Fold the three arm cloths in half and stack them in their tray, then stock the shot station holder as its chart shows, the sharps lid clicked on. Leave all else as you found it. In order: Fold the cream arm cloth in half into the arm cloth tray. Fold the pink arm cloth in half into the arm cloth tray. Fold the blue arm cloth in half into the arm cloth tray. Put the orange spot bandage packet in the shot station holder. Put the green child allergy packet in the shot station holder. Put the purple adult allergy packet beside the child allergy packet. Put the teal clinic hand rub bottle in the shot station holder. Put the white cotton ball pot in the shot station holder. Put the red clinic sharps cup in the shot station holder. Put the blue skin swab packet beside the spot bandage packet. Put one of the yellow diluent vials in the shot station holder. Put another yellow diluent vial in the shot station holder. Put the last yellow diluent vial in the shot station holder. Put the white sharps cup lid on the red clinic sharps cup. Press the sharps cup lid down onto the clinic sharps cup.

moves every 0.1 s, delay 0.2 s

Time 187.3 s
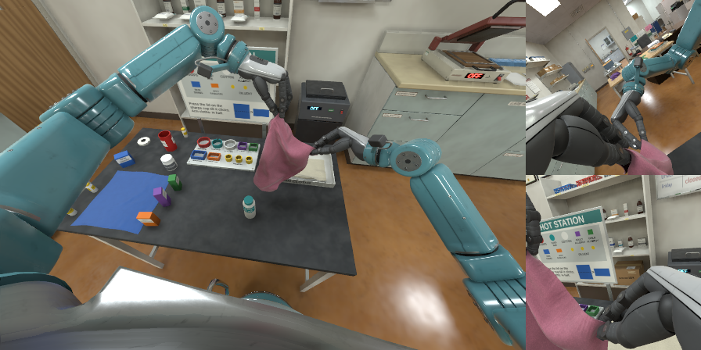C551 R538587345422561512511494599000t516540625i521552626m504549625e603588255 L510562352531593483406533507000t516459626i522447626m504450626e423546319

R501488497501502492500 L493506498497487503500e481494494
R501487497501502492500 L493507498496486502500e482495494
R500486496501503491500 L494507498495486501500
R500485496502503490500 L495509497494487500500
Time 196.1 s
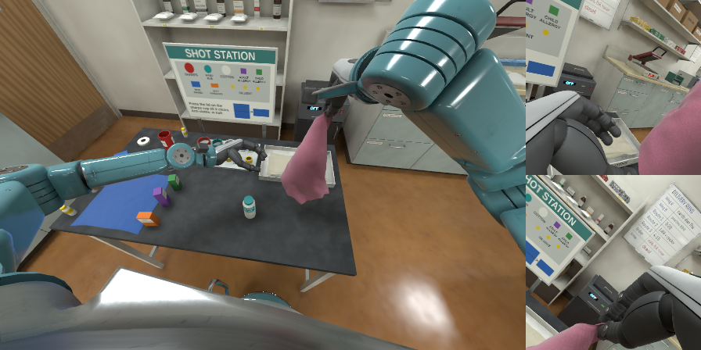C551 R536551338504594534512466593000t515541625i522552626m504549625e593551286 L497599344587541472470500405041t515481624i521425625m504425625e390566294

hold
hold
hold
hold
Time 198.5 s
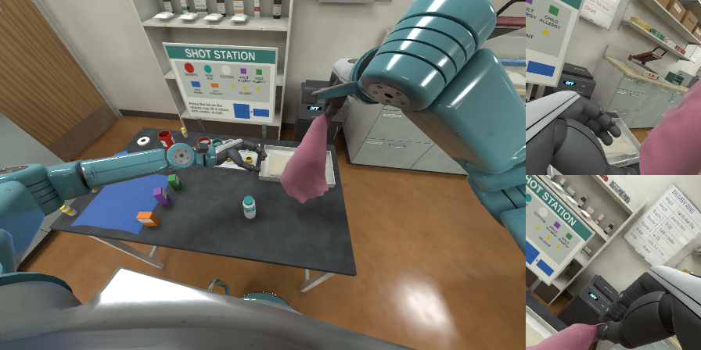C551 R536551338504594534512466593000t515541625i522552626m504549625e593551286 L497599344587541472470500405041t515481624i521425625m504425625e390566294

hold
hold
hold
hold
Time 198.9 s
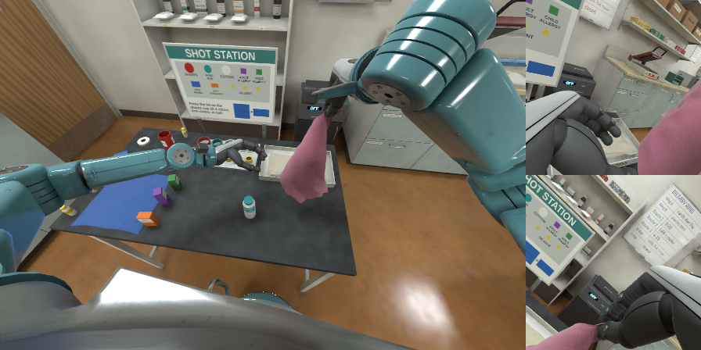C551 R536551338504594534512466593000t515541625i522552626m504549625e593551286 L497599344587541472470500405041t515481624i521425625m504425625e390566294

hold
hold
hold
hold
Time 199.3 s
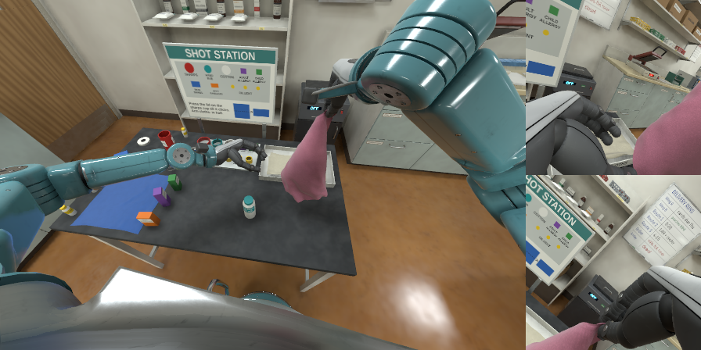C551 R536551338504594534512466593000t515541625i522552626m504549625e593551286 L497599345587541472470500405041t515481624i521425625m504425625e390566294

hold
hold
hold
hold
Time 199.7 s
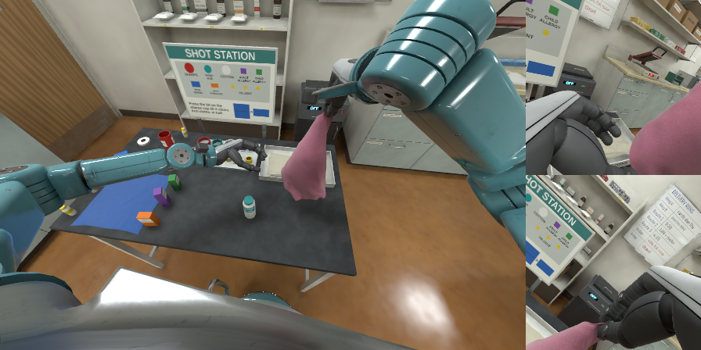C551 R536551338504594534512466593000t515541625i522552626m504549625e593551286 L497599344587541472470500405041t515481624i521425625m504425625e390566294

hold
hold
hold
hold
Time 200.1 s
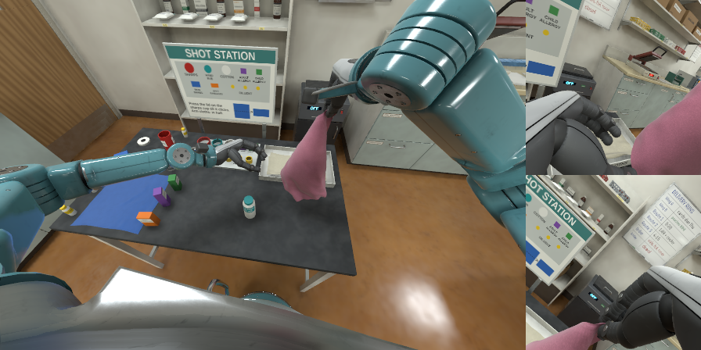C551 R536551338504594534512466593000t515541625i522552626m504549625e593551286 L497599345587541472470500405041t515481624i521425625m504425625e390566294

hold
hold
hold
hold
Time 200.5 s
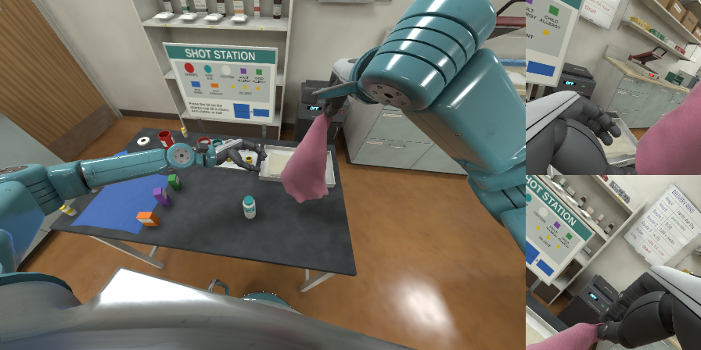C551 R536551338504594534512466593000t515541625i522552626m504549625e593551286 L497599344587541472470500405041t515481624i521425625m504425625e390566294

hold
hold
hold
hold
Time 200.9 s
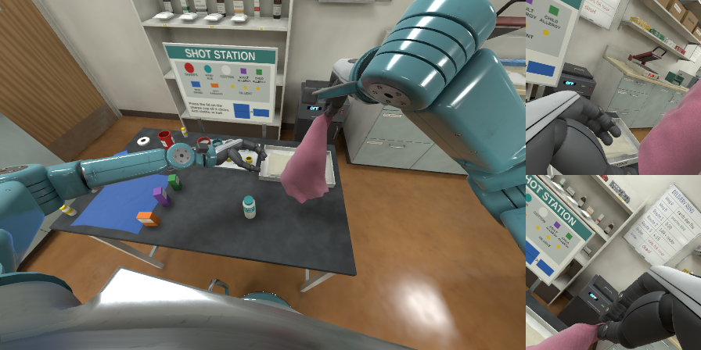C551 R536551338504594534512466593000t515541625i522552626m504549625e593551286 L497599345587541472470500405041t515481624i521425625m504425625e390566294

hold
hold
hold
hold
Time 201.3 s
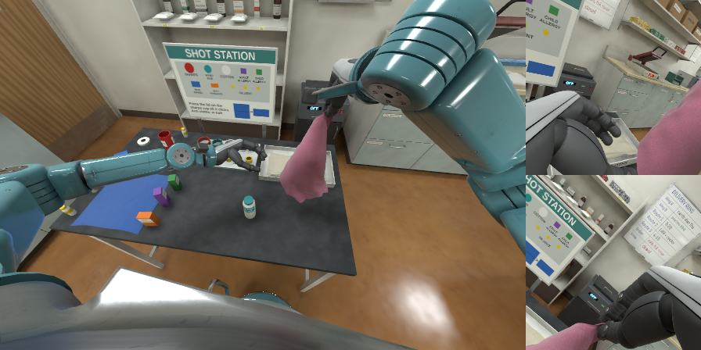C551 R536551338504594534512466593000t515541625i522552626m504549625e593551286 L497599344587541472470500405041t515481624i521425625m504425625e390566294

hold
hold
hold
hold
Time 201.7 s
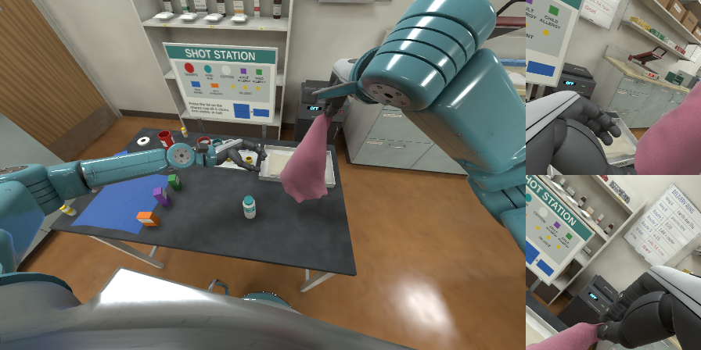C551 R536551338504594534512466593000t515541625i522552626m504549625e593551286 L497599344587541472470500405041t515481624i521425625m504425625e390566294

hold
hold
hold
hold
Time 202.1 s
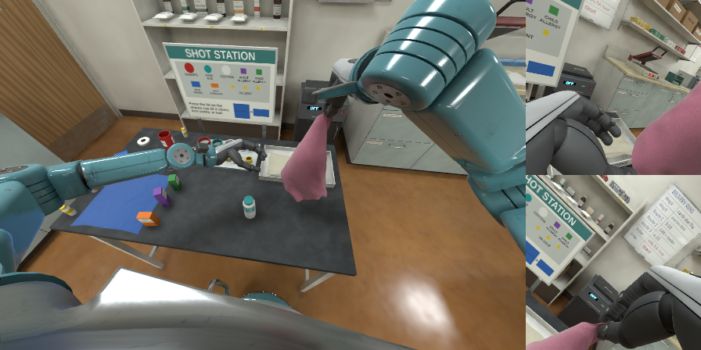C551 R536551338504594534512466593000t515541625i522552626m504549625e593551286 L497599345587541472470500405041t515481624i521425625m504425625e390566294

hold
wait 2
R500500499500498500500
R500500499500496500500
R500500500500495500500
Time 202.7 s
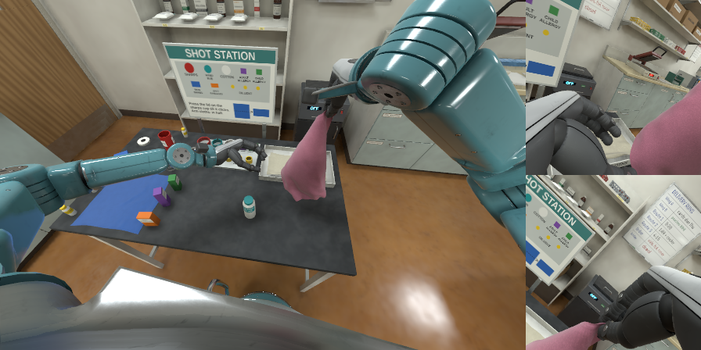C551 R536551338504594534512466593000t515541625i522552626m504549625e593551286 L497599345587541472470500405041t515481624i521425625m504425625e390566294

R500500500500494500500
R500500500500492500500
R500500500500490500500
R500500500500489500500
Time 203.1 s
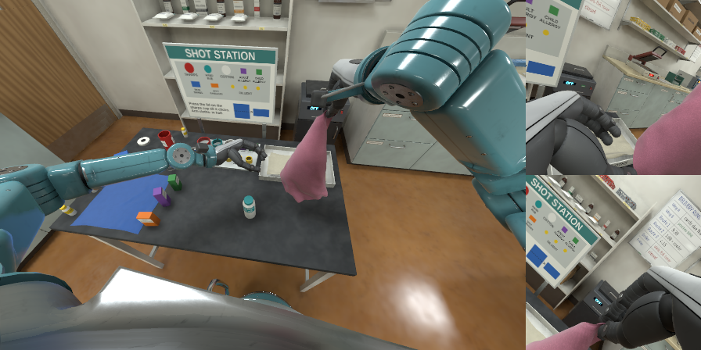C551 R536551338502594534504466594000t515541625i522552626m504549625e595552284 L497599345587541472470500405041t515481624i521425625m504425625e390566294

R500500499500487500500
R500500499499486500500
R500500500499485500500
R500500500499484500500
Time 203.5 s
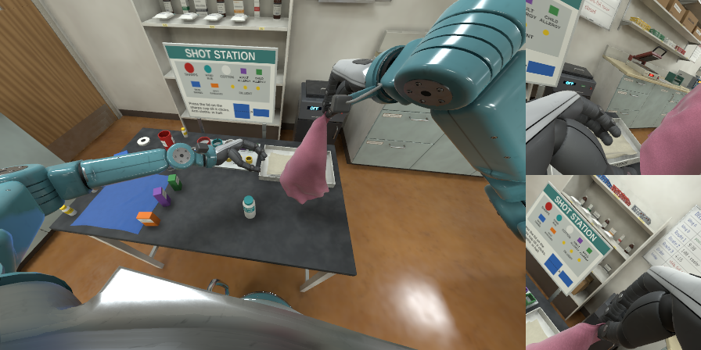C551 R536551338496594534488466593000t515541625i522552626m504549625e599554281 L497599344587541472470500405041t515481624i521425625m504425625e390566294

R501500500500484500500
R500500500500483500500
R500500500500483500500
R500500500499484500500
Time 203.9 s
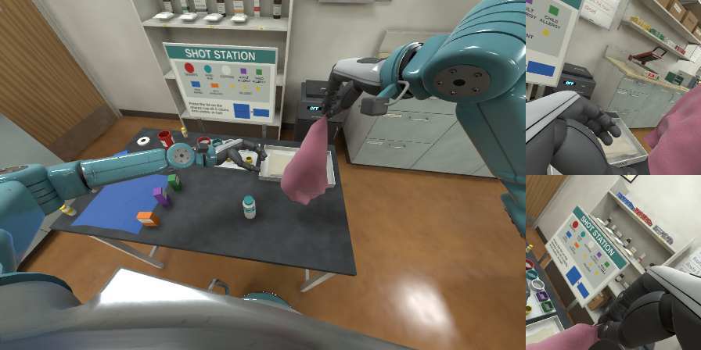C551 R536551338489594531467467588000t515541625i522551626m504549625e604556278 L497599344587541472470500405041t515481624i521425625m504425625e390566294

R500499500499484500500
R500500500499484500500
R500500500500484500500
R500501500500484499500
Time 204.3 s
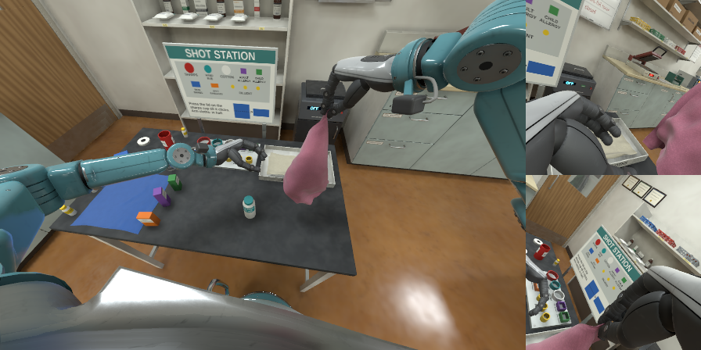C551 R535551337482595527447468578000t515541625i521551626m504549625e606557275 L497599344587541472470500405041t515481624i521425625m504425625e390566294

R500500500499484499500
R499500500499483499500
R499500500499483498500
R500500501499484498500
